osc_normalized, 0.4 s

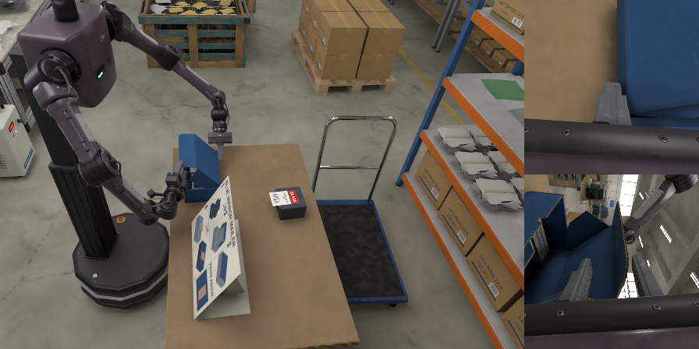R 405 -66 183, 2 100 5, -19 -5 98, 48. L 522 158 59, 16 -73 -67, -98 -21 0, 0. Base. Camera 768 -1195 1288, -3 72 -69, 99 10 6

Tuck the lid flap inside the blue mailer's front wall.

[-0.004, -0.085, 0.013, -0.016, 0.072, -0.002, -0.09, 0.000, 0.000, 0.000, 0.000, 0.000, 0.000, 1.00, 0.000, 0.000, 0.000]
